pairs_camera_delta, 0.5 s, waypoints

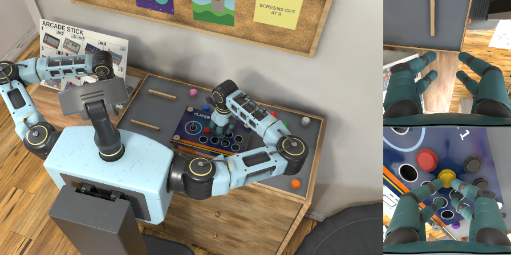R 116 12 1391, 1 59 81, 77 -53 37, 11, tips 19 -14 131, 19 14 131, -19 14 131, -19 -13 131. L -292 -82 1389, 2 59 81, -26 78 -57, 34, tips 18 25 131, 19 -25 131, -19 -25 131, -19 25 131. Base. Camera 1227, -1 -59 -81

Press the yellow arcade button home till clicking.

R: position x=+0 y=+3 z=+4 grip=-11 thumb thumb_x=+0 thumb_y=+5 thumb_z=+0 index index_x=+0 index_y=-5 index_z=+0 middle middle_x=+0 middle_y=-5 middle_z=+0 ring ring_x=+0 ring_y=+6 ring_z=+0 | L: position x=+0 y=+0 z=+0 index index_x=+0 index_y=+0 index_z=+0 middle middle_x=+0 middle_y=+0 middle_z=+0 ring ring_x=+0 ring_y=+0 ring_z=+0 | base forward=+0 left=+0 turn_left=+0.0
